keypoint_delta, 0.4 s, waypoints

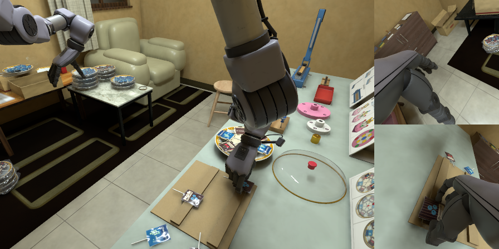R 195 557 515, 7 100 1, -63 6 -78, 25, tips 15 19 108, 23 74 109, 5 44 69, -11 41 62, -27 38 56. L -495 362 913, 2 100 8, 85 -6 53, 96, tips 15 12 123, 26 -105 124, 5 -106 125, -16 -106 122, -40 -102 103. Base. Camera 572, 1 54 84, 100 -3 0

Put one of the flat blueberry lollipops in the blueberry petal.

R512449534502501483493500506t500501500i500497500m500500500r500500500l500501499 L500500500 B500500500
